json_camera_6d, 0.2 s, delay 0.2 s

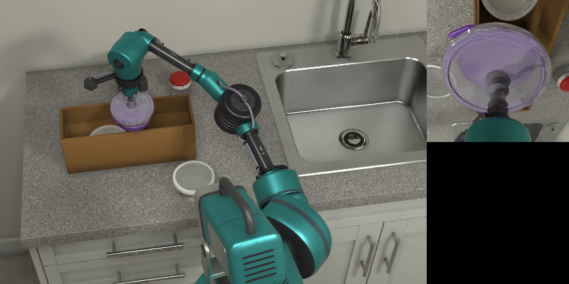R -201 -90 1755, -2 58 81, -46 -73 51, 0. Camera 1427, 0 -68 -73
{"arm": {"position": [-0.201, -0.090, 1.755], "rotation": [-0.889, 0.359, -0.285, -0.458, -0.728, 0.511], "gripper": 0.000}}

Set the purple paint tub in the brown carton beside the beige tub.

{"arm": {"position": [-0.168, -0.123, 1.784], "rotation": [-0.925, 0.303, -0.229, -0.379, -0.773, 0.508], "gripper": 0.000}}
